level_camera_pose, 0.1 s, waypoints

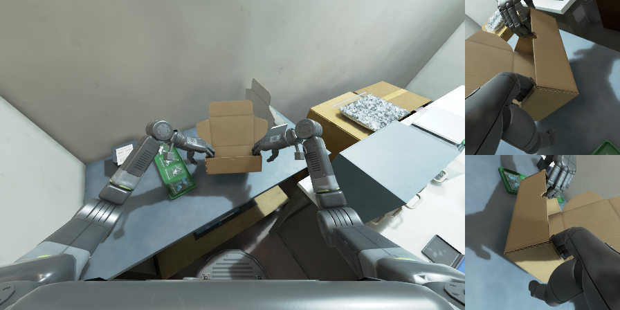R 136 533 426, -9 99 6, -96 -10 25, 38, tips 15 24 124, 21 75 126, 4 79 127, -12 84 124, -30 80 109. L -135 540 417, 4 100 2, -96 4 -27, 51, tips 15 -19 124, 22 -83 125, 5 -87 126, -12 -90 122, -28 -85 108. Base. Head 0 50. Camera 664, 0 77 64, 100 0 0
R534633356491599506404490525038t500500500i500500500m500500500r500500500l500500500 L466635354504600502404504473051t500500500i500500500m500500500r500500500l500500500 B500500500 E500500

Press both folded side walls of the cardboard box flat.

R542629356491599510415487551022t500510498i500492498m500490497r499510498l502497500 L458635352500600501415500448045i499503500m500503498l502503501 E498500
